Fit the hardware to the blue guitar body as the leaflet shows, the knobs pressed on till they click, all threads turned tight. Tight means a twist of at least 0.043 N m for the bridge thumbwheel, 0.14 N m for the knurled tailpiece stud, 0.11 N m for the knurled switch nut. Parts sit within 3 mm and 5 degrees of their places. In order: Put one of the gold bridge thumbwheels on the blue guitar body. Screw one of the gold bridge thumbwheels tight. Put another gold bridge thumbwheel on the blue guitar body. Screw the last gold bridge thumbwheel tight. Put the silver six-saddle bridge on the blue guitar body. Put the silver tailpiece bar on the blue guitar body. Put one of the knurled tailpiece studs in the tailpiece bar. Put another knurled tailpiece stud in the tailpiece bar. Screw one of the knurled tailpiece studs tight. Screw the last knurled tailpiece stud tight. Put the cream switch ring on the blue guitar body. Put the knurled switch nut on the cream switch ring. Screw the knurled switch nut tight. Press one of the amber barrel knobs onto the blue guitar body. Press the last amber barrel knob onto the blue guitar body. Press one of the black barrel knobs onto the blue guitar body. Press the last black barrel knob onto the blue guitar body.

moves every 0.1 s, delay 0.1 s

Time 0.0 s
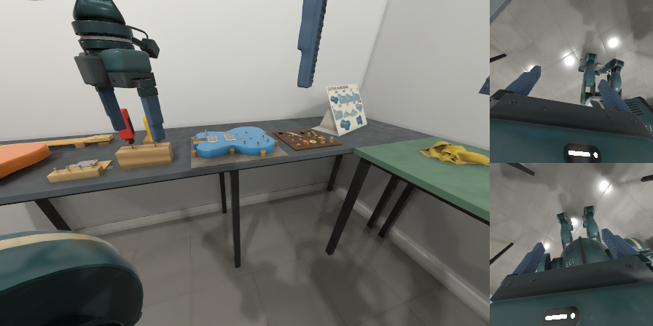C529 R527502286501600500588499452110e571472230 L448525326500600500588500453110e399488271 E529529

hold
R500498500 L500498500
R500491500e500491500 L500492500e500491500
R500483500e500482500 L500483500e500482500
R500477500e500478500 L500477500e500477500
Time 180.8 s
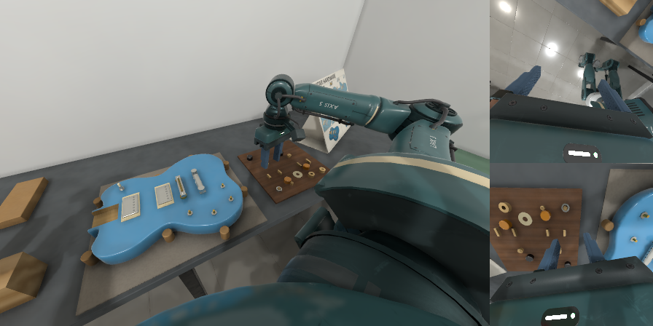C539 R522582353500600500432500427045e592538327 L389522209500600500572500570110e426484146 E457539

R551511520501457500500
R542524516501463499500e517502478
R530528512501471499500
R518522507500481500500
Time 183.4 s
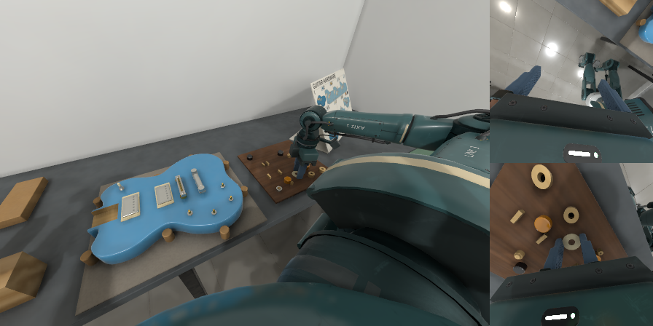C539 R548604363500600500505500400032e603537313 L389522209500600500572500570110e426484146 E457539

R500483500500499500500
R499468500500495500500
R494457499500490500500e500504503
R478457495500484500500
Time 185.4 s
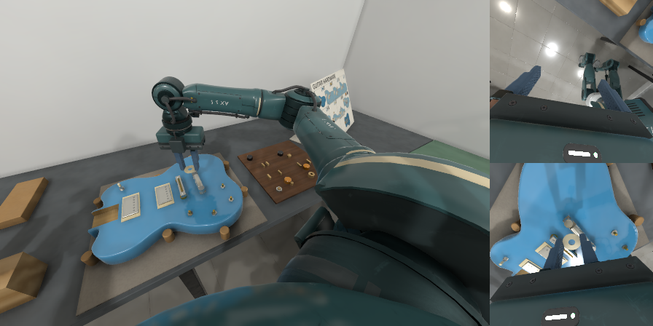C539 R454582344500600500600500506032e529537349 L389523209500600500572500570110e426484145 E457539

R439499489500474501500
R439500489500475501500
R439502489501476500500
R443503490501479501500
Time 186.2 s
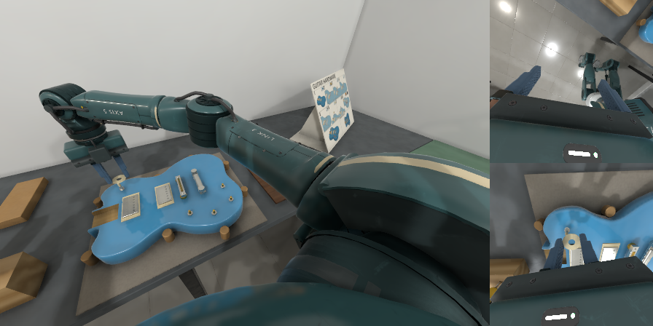C539 R407584335501600500576500565032e481534325 L389523209500600500572500570110e426484146 E457539

hold
hold
hold
R501502501
R500505501
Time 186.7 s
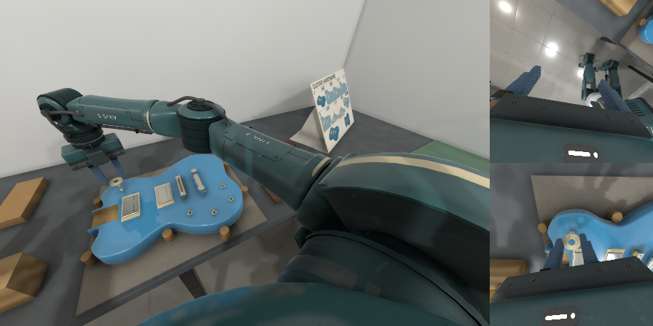C539 R405586335500600500574500567032e479535323 L389522209500600500572500570110e426484145 E457539

R500508501
R500510500
R500510500
R500510500
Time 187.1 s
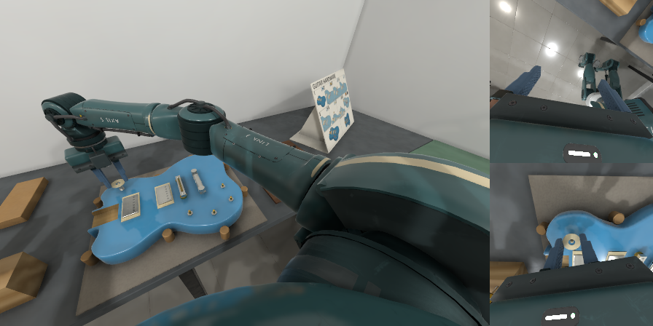C539 R405589335500600500574500567032e479537323 L389522209500600500572500570110e426484145 E457539

R500510501
R500510501
R500509500
R500507500
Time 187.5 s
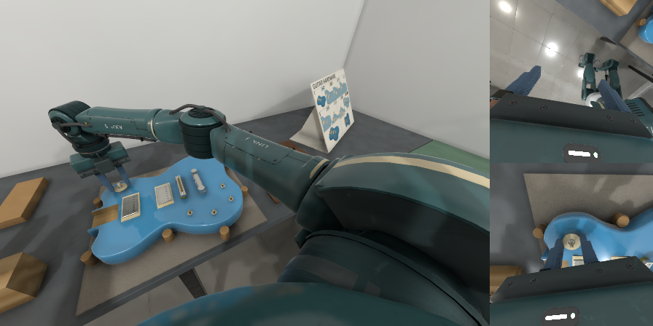C539 R405593335500600500574500567032e479539323 L389522209500600500572500570110e426484145 E457539

hold
hold
R500501500
hold
R500501500500500500511
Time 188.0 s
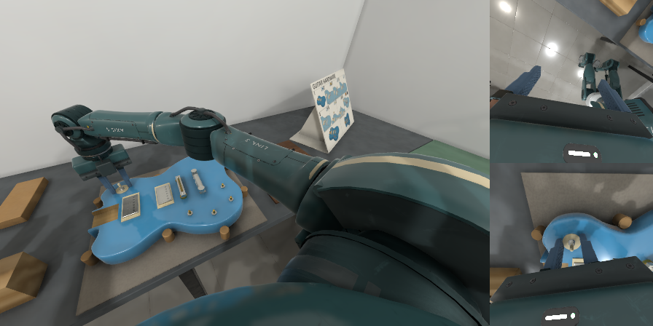C539 R405595335500600500574500567032e479540323 L389523209500600500572500570110e426484146 E457539

hold
hold
hold
R501500501
R501494501
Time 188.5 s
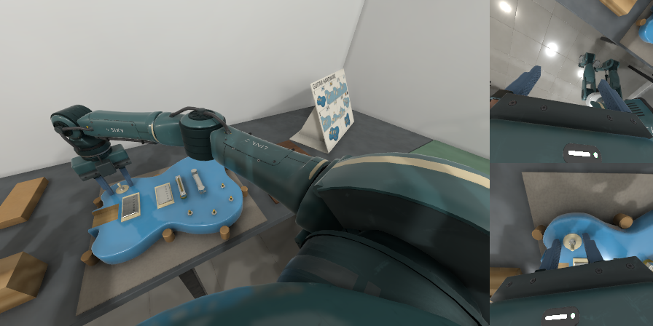C539 R405594335500600500574500567042e479540323 L389523209500600500572500570110e426484146 E457539

R502485501500500500488
R510472500500501500500
R521466501500503500500
R536475502500505500500
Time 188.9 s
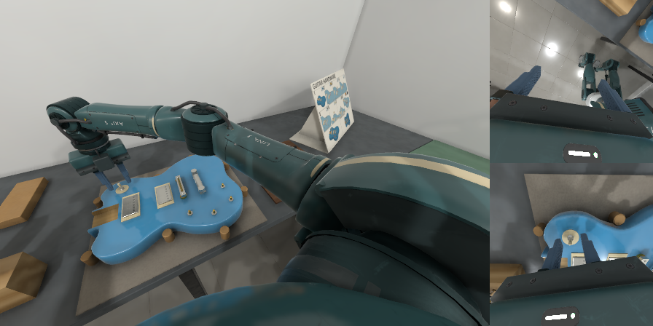C539 R407588335500600500574500567031e481537325 L389523209500600500572500570110e426484146 E457539

R548491503500505500500
R557499504500506499500
R561500503499507499500
R563500503499508499500
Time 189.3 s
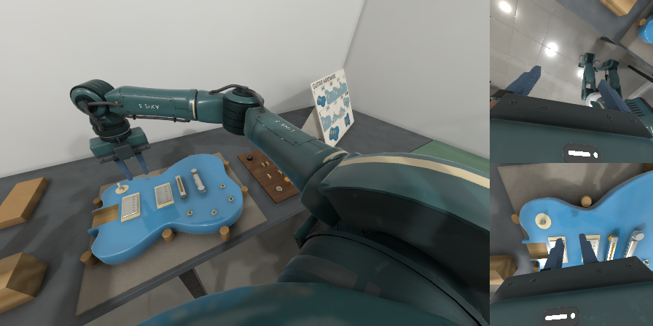C539 R425582337500600501579500561030e501534340 L389522209500600500572500570110e426484145 E457539

R564501503499508500500
R564501504500509500500
R563501504500509499500
R563501503499509499500
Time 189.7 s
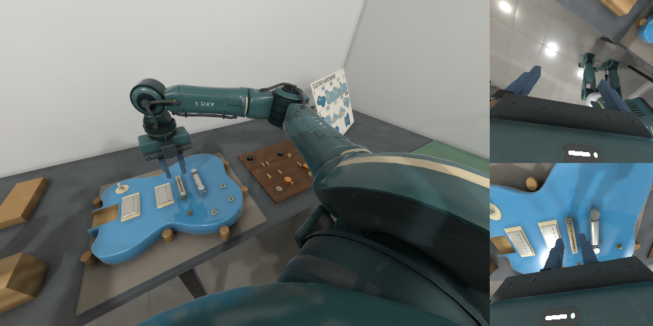C539 R453582338499600501586500551030e527536348 L389522209500600500572500570110e426484145 E457539

R563501503499509499500
R563501504499509499500
R563501504499508499500
R564501504500508499500
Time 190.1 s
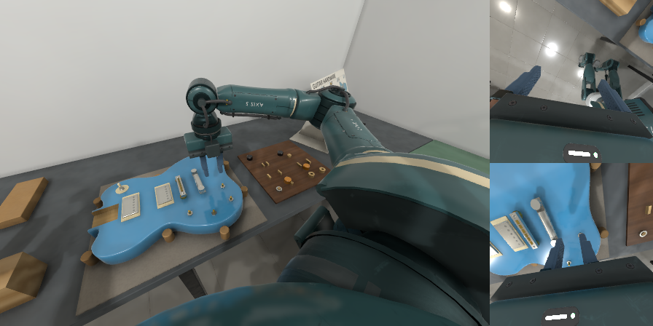C539 R479582340499600500592500539030e554537347 L389522209500600500572500570110e426484145 E457539

R563501504500508499500
R563502504500508500500
R562505504499508500500
R554515503499507499500
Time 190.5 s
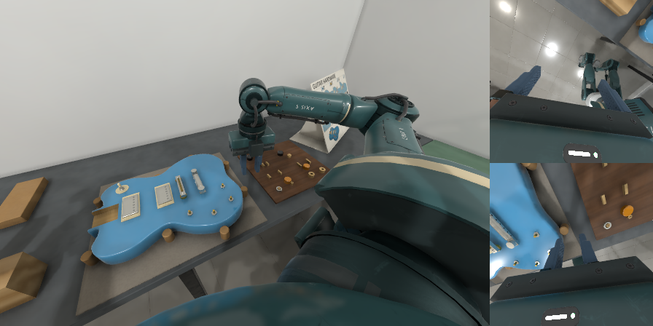C539 R507582342499600500596500528030e581538336 L389523209500600500572500570110e426484145 E457539

R543527502500506499500
R529528502500504499500
R518521501500502499500
R508511501
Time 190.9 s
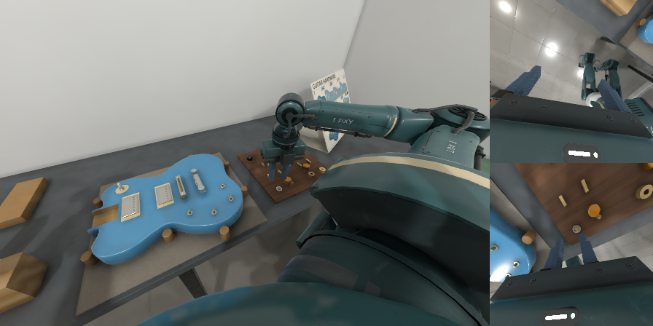C539 R525591343500600500598500519030e597538321 L389522209500600500572500570110e426484146 E457539

hold
R500500501
hold
hold
R500503500
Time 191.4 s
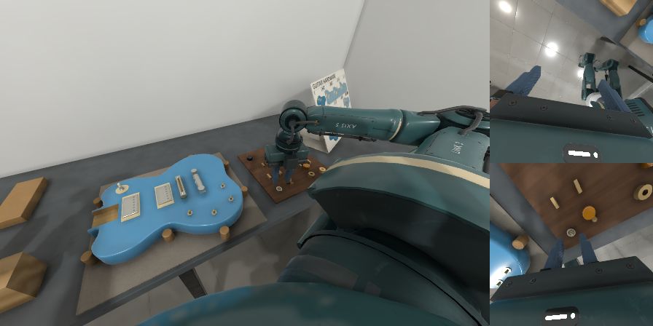C539 R528594344500600500598500519030e599538319 L389522209500600500572500570110e426484145 E457539

R500509501
R500516501
R500521501
R500520500
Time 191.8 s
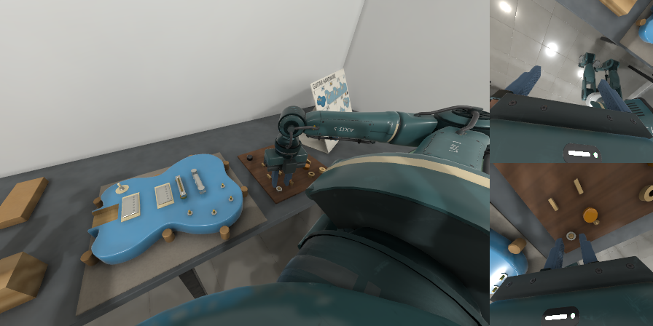C539 R528599344500600500598500519030e599538320 L389522209500600500572500570110e426484145 E457539

R500515500
R499507500
hold
hold
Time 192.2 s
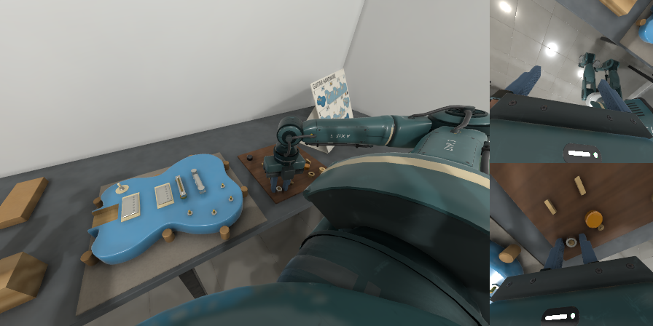C539 R527604344500600500598500519030e598538320 L389522209500600500572500570110e426484145 E457539

R500500500500500500470
hold
hold
hold
hold
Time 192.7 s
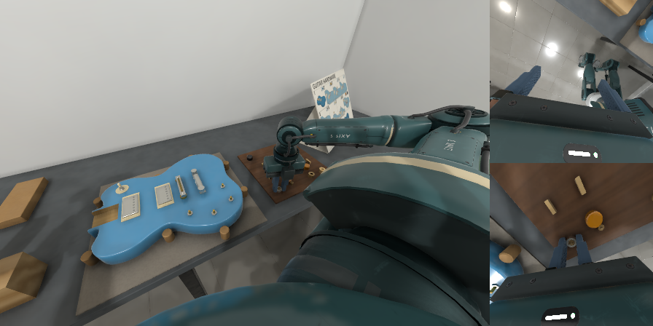C539 R527604344500600500598500519019e598538320 L389522209500600500572500570110e426484145 E457539

hold
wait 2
R500494500
R500485500
R499472500500499500500
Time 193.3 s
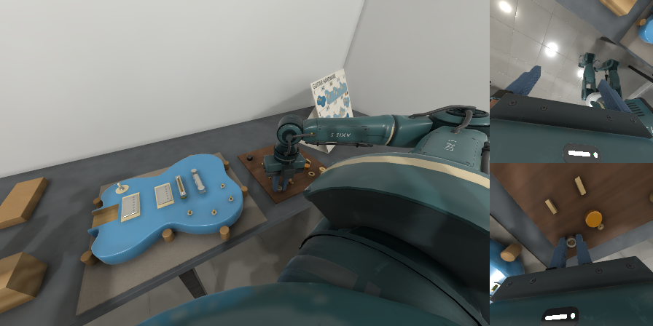C539 R527602344500600500598500519018e598538320 L389522209500600500572500570110e426484145 E457539

R496461499500497500500
R483457498500494500500
R467462498500491500500
R453476498500490500500
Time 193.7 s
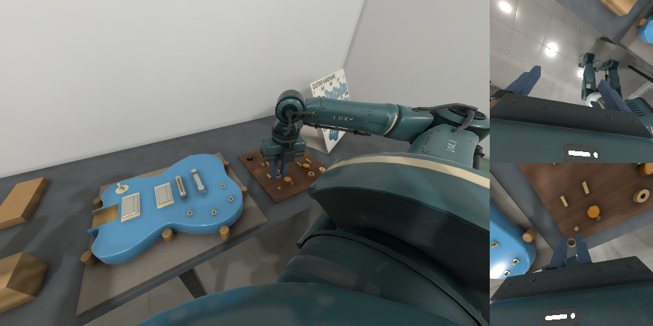C539 R522586344500600500597500525018e596538322 L389522209500600500572500570110e426484146 E457539

R445490496499490500500e451499541 Le499500500
R441498496500490500500
R441499497501489501500
R441501496500488501500
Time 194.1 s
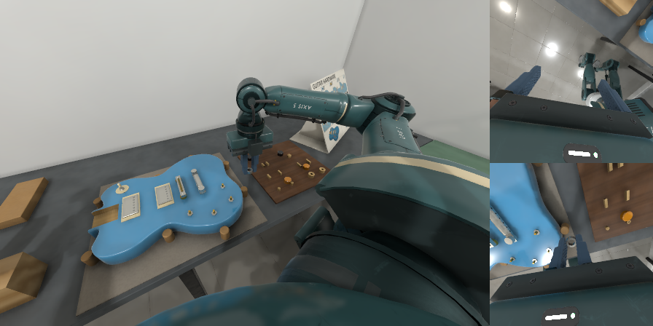C539 R499582342501600500592499539018e576538339 L389523209500600500572500570110e426484145 E457539

R441500496500488501500
R441500496500488500500
R441500496500488500500
R441501496500488501500e443497505
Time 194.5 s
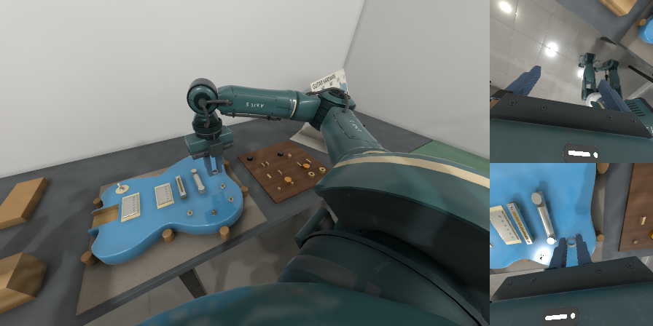C539 R474582340501600500583499555018e551538348 L389523209500600500572500570110e426484145 E457539

R441501496500488501500e444496500
R441500496500488501500e442495495
R441500496500488501500e445499491
R441499497501488501500e444499486
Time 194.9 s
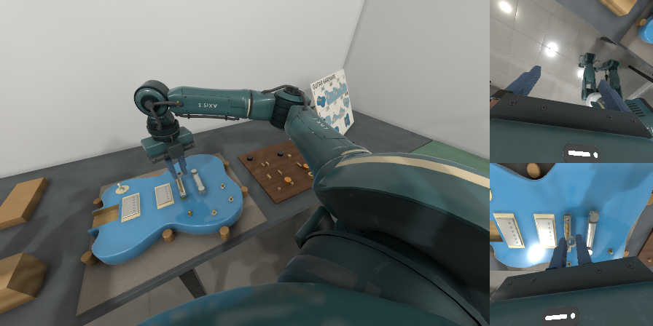C539 R448582338501600499572500569018e525536348 L389523209500600500572500570110e426484145 E457539

R441500497501489501500e444497481
R441501497500490501500
R442500497500490501500
R447502498501491501500
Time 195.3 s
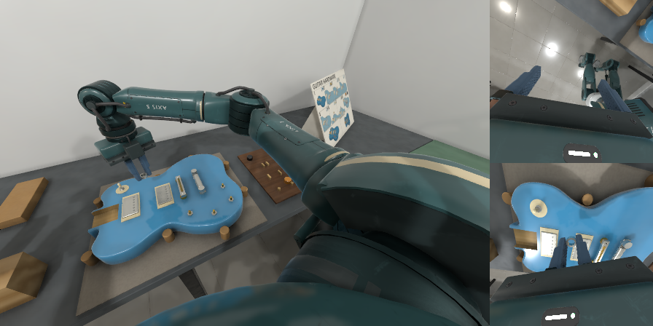C539 R423582336501600499560500580018e501536340 L389523209500600500572500570110e426484145 E457539

R454505498501493501500
R469508499500495501500
R482508501
R493505503501499500500
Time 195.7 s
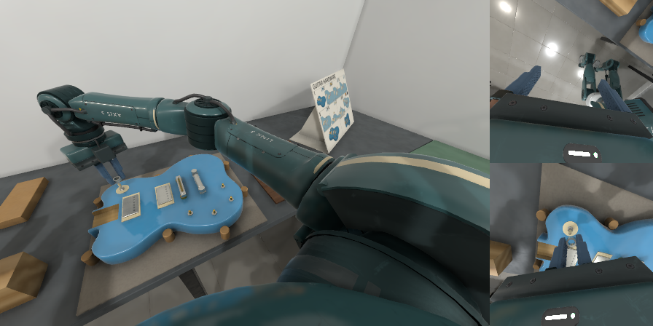C539 R406584334500600499553500585018e482535325 L389523209500600500572500570110e426484146 E457539

hold
hold
hold
hold
hold
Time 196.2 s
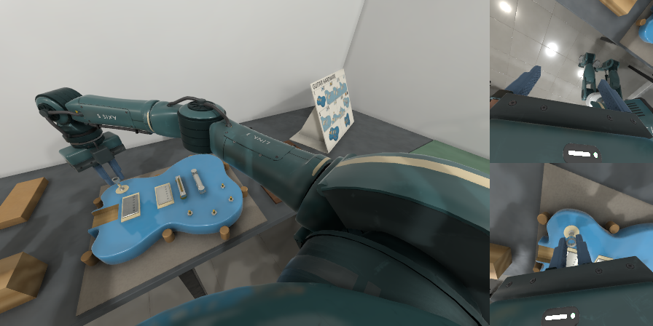C539 R405585335500600500552499585018e479535323 L389523209500600500572500570110e426484145 E457539

R500503500
R500505500
R500508500
R500509500
R500510500
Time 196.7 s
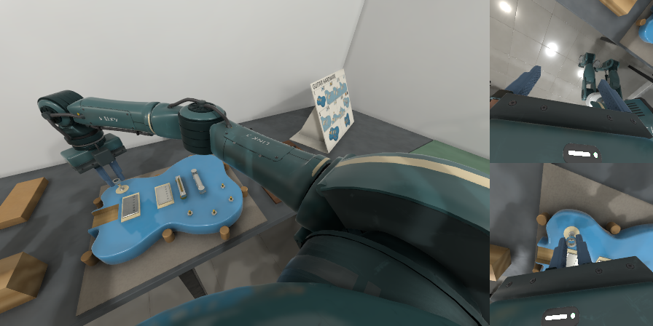C539 R405587335500600500552500585018e479536323 L389523209500600500572500570110e426484145 E457539

R500510500
R500510500
R500509500
R500508500
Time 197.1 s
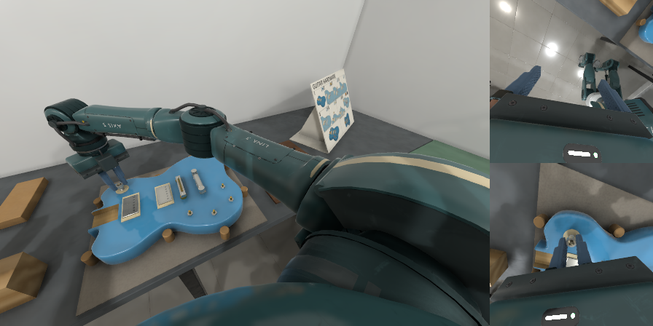C539 R405591335500600500552500585018e479539323 L389523209500600500572500570110e426484145 E457539

R500506501
hold
hold
R500503500
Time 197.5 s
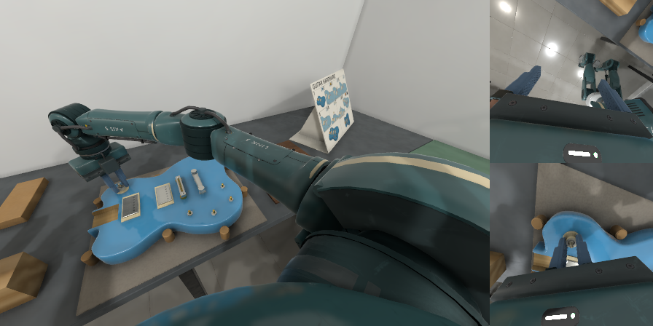C539 R405593335500600500552500585018e479540323 L389523209500600500572500570110e426484146 E457539

hold
hold
R500503500500524500500
R500503500499547500500
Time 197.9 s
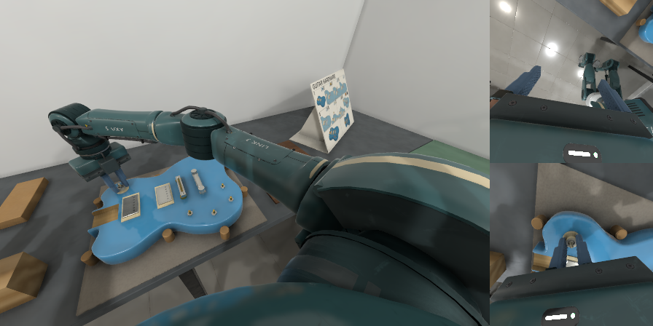C539 R405593335500600500555500583018e479540323 L389523209500600500572500570110e426484145 E457539

R500503500499557500500
R500503500500558500500
R499503500500558500500
R499502500499558500500
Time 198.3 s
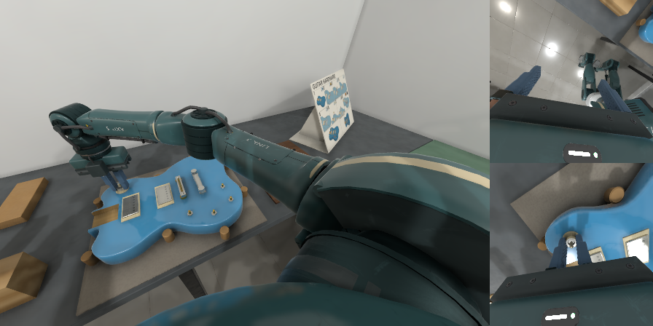C539 R405593335500600500599500516018e480540324 L389523209500600500572500570110e426484145 E457539

R499502500499559500500
R499502500499559500500
R499502500500558500500
R499502500500558500500
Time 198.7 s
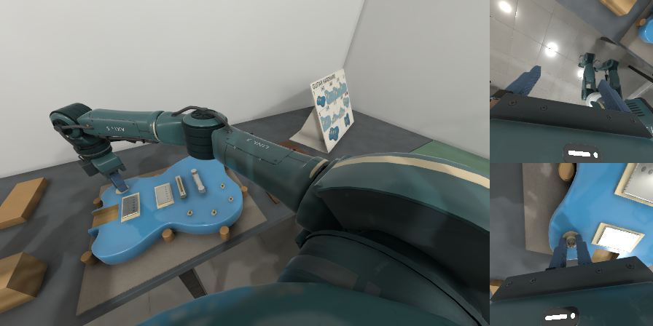C539 R405593335500600500577500436018e480540324 L389523209500600500572500570110e426484145 E457539

R498502500500558500500
R498502500500558500500
R498502500500559500500
R498502501499559500500
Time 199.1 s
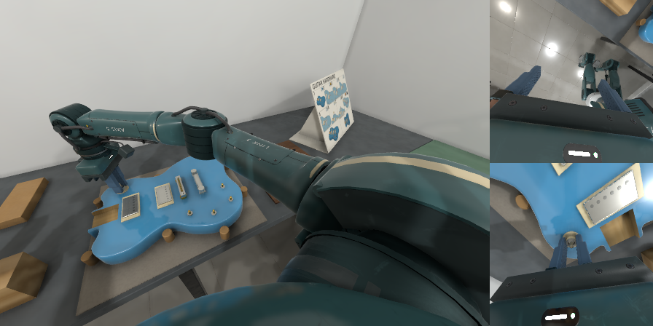C539 R405593335500600500503500400018e480540324 L389523209500600500572500570110e426484146 E457539

R498502501499559500500
R498502501500558500500
R498502501500558500500
R498502501500558500500
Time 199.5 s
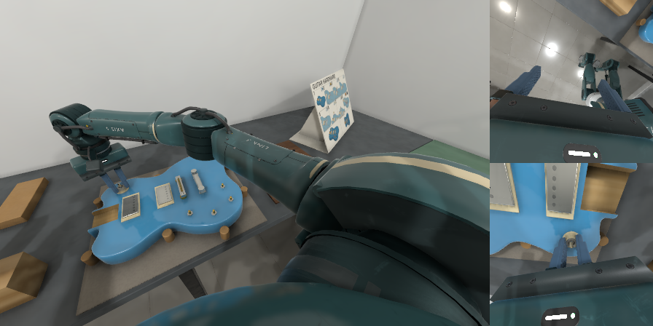C539 R405593335500600500427500432018e479540323 L389523209500600500572500570110e426484146 E457539

R499502501500559500500
R499501502500559500500
R499501502500559500500
R499501502500559500500
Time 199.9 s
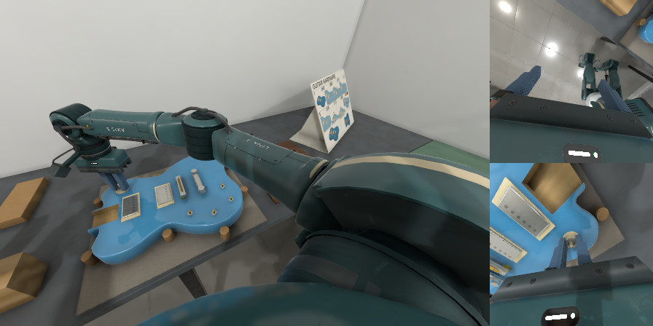C539 R405593334500600499401500511018e480540324 L389523209500600500572500570110e426484146 E457539

R499501502500558500500
R499501501500558499500
R499501501500559499500
R500501501500555500500
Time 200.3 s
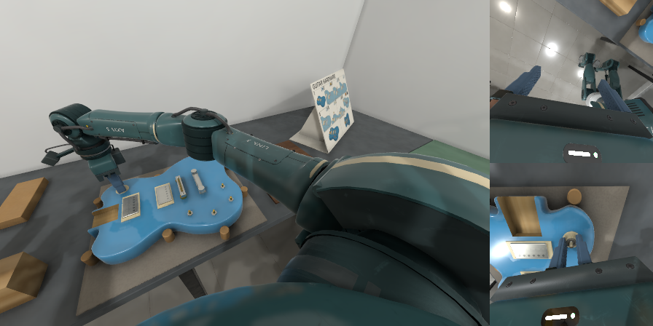C539 R405594335500600500443500582018e480540323 L389523209500600500572500570110e426484145 E457539

R500501501500535500500
R500501501500513500500
hold
hold
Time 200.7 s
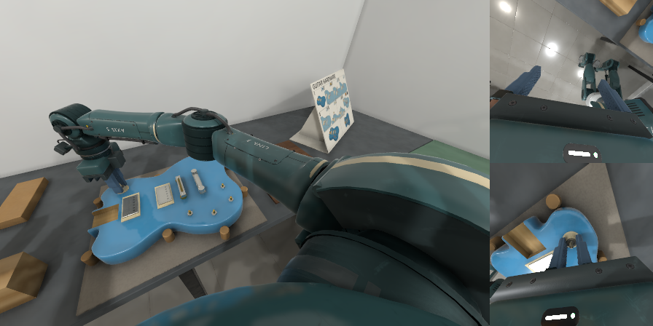C539 R405594335500600500481500598018e480541324 L389523209500600500572500570110e426484146 E457539

R500501501500500500510
R500501501500500500508
hold
hold
R500500499500496500500
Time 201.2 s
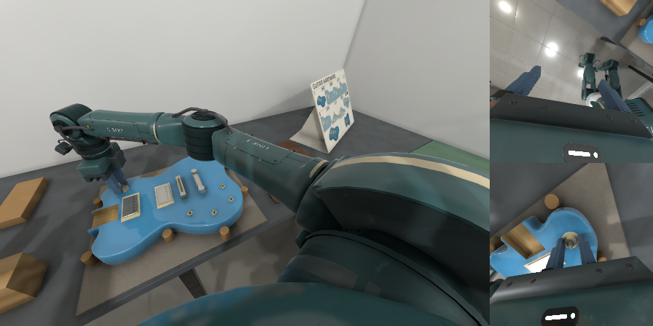C539 R405594335500600500481500598026e480541323 L389523209500600500572500570110e426484145 E457539

R500500500500476500500
R500500500500454500500
R500499500500443500500
R500500500500440500500
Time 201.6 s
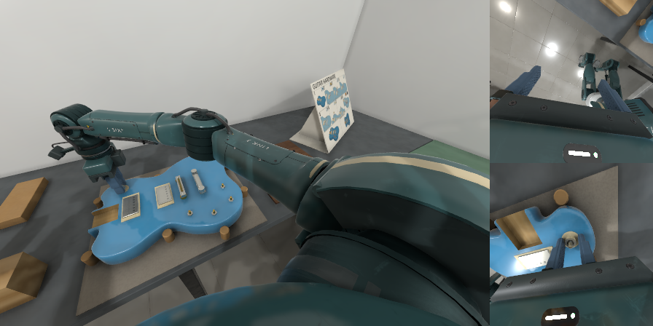C539 R405594335500600500449500586026e480541323 L389523209500600500572500570110e426484145 E457539

R500500500500440501500
R499500499500440501500
R500500500501440501500
R500500500501440500500
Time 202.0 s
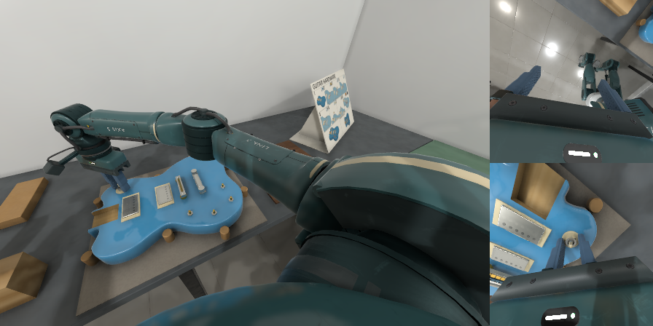C539 R405594335500600500401500515026e480540323 L389523209500600500572500570110e426484145 E457539

R500499500501441500500
R499499499500441500500
R500500500500441500500
R500500501500440501500
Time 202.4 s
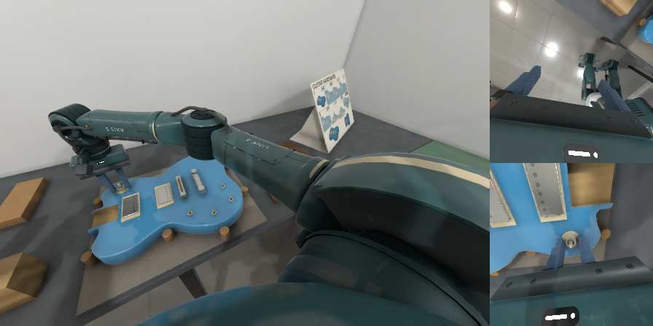C539 R405594335500600500425500434026e480540323 L389523209500600500572500570110e426484145 E457539

R500500501500440501500
R500500500500441500500
R500500499500441500500
R500500500500440501500
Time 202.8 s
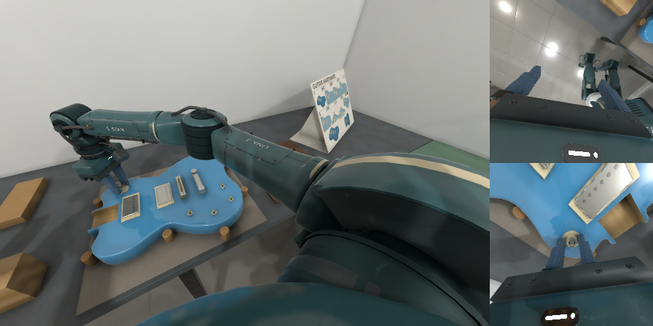C539 R405594335500600500504500400026e480540323 L389523209500600500572500570110e426484145 E457539

R500500500500440501500
R500500500501440500500
R500500500501440500500
R500500500500441500500
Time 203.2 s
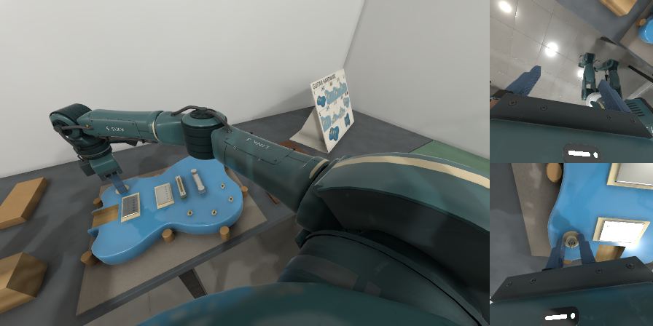C539 R405594335500600500580500440026e480539323 L389523209500600500572500570110e426484145 E457539

R500500500500441500500
R500500500500441500500
R500500500500440501500
R500500500500440501500
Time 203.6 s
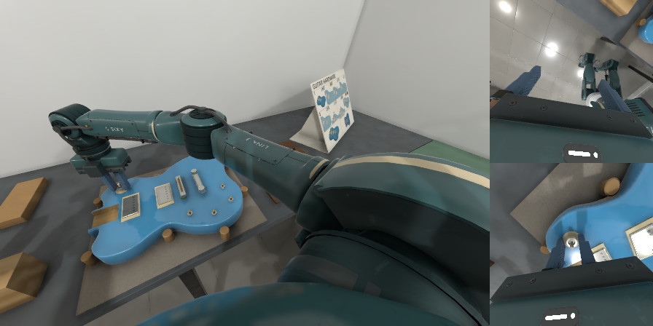C539 R405594335500600500597500523026e480539323 L389523209500600500572500570110e426484145 E457539

R500500500500440500500
R500500500501444500474
R500500500500465500500
R501500500500487500500
